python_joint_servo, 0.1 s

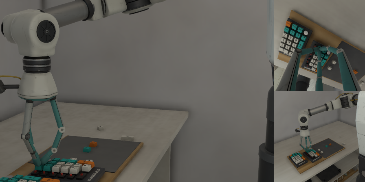R joints 77 18 -96 75 -101 76 -24, 539 24 53, 1 1 -100, -10 -99 -1, 0, tips 0 -6 200, 6 3 199, -5 3 199. Torso joints 396. Base. Camera 138 891 399, 20 -96 -20, -98 -20 1
arm.servo_j([1.344, 0.312, -1.674, 1.317, -1.767, 1.333, -0.426])
arm.gripper.move(0.000)
arm.move_thumb(0.000, -0.006, 0.200)
arm.move_index(0.006, 0.003, 0.199)
arm.move_middle(-0.005, 0.003, 0.199)
torso.move(0.396)
base.move(0.000, 0.000, 0.000)

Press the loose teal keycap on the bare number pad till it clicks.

arm.servo_j([1.324, 0.303, -1.683, 1.290, -1.776, 1.316, -0.440])
arm.move_thumb(0.000, 0.003, 0.196)
arm.move_index(-0.004, -0.003, 0.195)
arm.move_middle(0.005, -0.003, 0.195)
torso.move(0.395)
